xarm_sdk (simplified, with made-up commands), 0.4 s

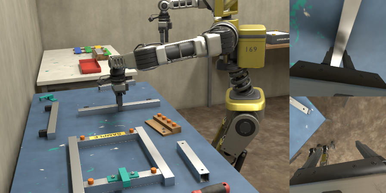R 404 -403 228, 0 0 -100, 0 -100 0, 110. L 503 166 20, 0 0 -100, 49 -87 0, 30. Base. Camera -9 1534 533, 26 -92 -31, -96 -26 -5
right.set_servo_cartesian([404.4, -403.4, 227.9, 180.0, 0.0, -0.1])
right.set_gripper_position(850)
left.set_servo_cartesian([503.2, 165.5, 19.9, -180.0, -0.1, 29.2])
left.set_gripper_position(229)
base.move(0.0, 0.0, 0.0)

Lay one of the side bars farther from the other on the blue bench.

right.set_servo_cartesian([404.1, -403.5, 227.9, 180.0, 0.0, -0.1])
left.set_servo_cartesian([502.8, 165.3, 33.6, -180.0, -0.1, 29.2])
left.set_gripper_position(150)
base.move(-0.1, -0.1, 0.0)
